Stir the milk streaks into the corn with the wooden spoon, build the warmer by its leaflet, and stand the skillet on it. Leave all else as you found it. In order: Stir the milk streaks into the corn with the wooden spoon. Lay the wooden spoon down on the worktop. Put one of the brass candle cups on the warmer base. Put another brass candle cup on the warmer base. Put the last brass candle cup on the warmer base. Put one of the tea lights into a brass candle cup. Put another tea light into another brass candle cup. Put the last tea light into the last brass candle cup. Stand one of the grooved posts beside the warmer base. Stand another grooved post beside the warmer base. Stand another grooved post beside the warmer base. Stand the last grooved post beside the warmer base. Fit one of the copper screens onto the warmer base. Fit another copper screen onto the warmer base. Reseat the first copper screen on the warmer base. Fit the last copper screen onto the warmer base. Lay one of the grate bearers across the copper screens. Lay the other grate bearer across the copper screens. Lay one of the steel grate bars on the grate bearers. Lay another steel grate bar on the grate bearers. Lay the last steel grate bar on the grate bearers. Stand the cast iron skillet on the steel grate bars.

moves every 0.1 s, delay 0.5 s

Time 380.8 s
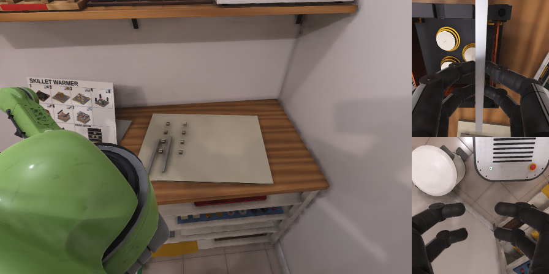C546 R562705229501600500422500563034t519475630i518525631m482525631r482475630e519629167 L360647372501600500490500599006t518510646i518489646m482489646r482510646e418588321 E539546

hold
L502498499
hold
hold
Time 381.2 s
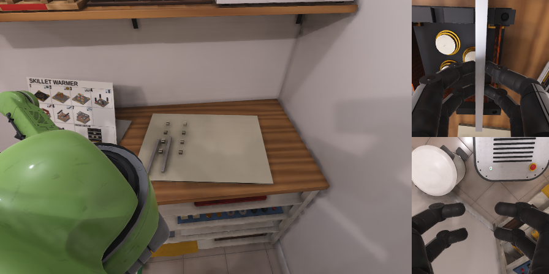C546 R562705229501600500422500563034t519475630i518525631m482525631r482475630e519629166 L359649372500600500490500599006t518510646i518489646m482489646r482510646e417588321 E539546

hold
L502499499
L503501498
L502503498
L502503499
L501504499
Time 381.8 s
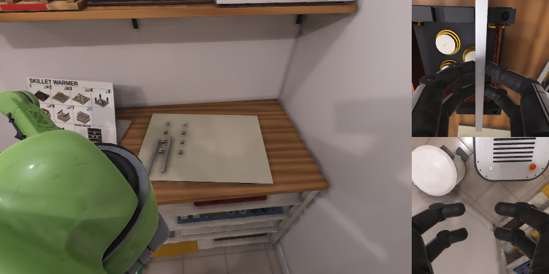C546 R562705229501600500422500563034t519475630i518525631m482525631r482475630e519629166 L360649372500600500490500599006t518510646i518489646m482489646r482510646e418589321 E539546

L501505499t500480489i500531481m500530482r500471483
L501505499
L501505499
hold
